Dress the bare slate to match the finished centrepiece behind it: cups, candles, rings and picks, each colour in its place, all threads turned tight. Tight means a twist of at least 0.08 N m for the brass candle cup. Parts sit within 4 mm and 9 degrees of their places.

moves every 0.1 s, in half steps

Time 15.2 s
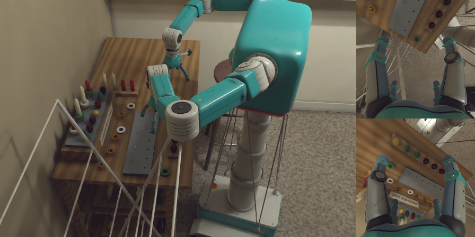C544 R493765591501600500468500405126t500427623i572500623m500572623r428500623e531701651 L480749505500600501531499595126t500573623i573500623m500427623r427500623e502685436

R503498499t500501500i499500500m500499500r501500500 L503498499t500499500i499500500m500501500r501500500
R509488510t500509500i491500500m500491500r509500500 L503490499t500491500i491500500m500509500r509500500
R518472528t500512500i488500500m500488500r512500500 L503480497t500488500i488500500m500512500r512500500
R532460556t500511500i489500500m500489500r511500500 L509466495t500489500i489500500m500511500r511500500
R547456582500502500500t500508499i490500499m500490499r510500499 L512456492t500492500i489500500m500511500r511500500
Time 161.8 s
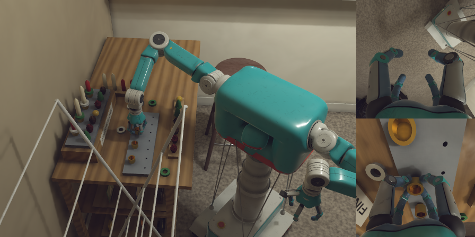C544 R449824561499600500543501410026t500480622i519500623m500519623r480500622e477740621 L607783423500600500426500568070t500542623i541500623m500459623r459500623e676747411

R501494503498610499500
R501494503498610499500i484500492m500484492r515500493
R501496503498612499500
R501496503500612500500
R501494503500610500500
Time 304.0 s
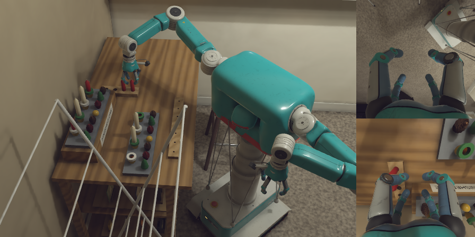C544 R439796626500600500424500435042t500473623i527500623m500528623r473500623e495732669 L585783450500600500438500578070t500542623i541500623m500459623r458500623e652747428

R485534609500504500500e536500522
R488530587
R490524557502502501500
R495512531
hold
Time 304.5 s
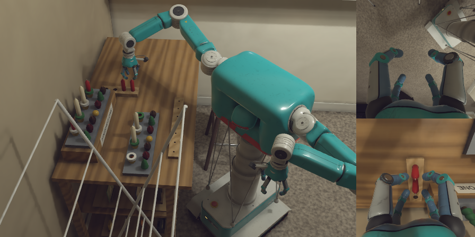C544 R436802643500600500423500436042t500473623i527500623m500528623r473500623e500732672 L585783450500600500437500578070t500542623i541500623m500459623r458500623e652747428

R502498501
hold
R500500500
R500514500
R499532497
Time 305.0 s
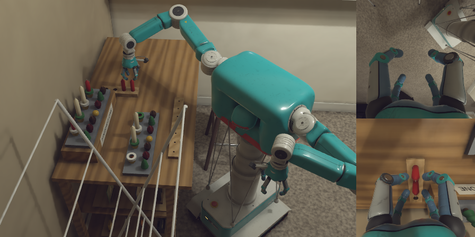C544 R436805643500600500423500436042t500473623i527500623m500528623r473500623e500732672 L585783450500600500437500578070t500542623i541500623m500459623r458500623e652747428

R499544497
R500550500
R502552501
R502550501
R500540500
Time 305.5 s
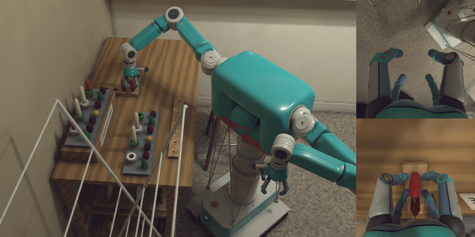C544 R436819643500600500423500436042t500473623i527500623m500528623r473500623e496734670 L585783450500600500438500578070t500542623i541500623m500459623r458500623e652747428

R500528500
R500514500
hold
R502498501
hold
hold
